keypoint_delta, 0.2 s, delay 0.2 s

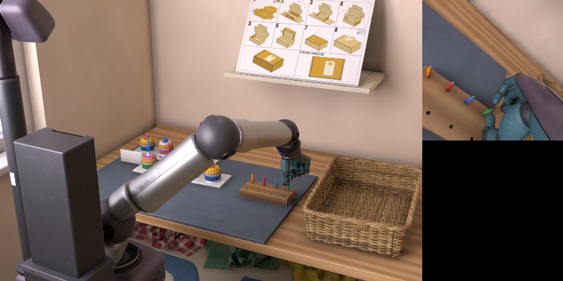R 227 771 1584, 0 100 0, 43 0 90, 9, tips 18 30 107, 18 64 107, 6 43 74, -10 40 66, -22 39 60. Camera 830, -1 37 93, 100 2 0

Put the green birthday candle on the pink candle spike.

R500523500503500506497500493t500505499i500495500m500500500r500500500l500500500
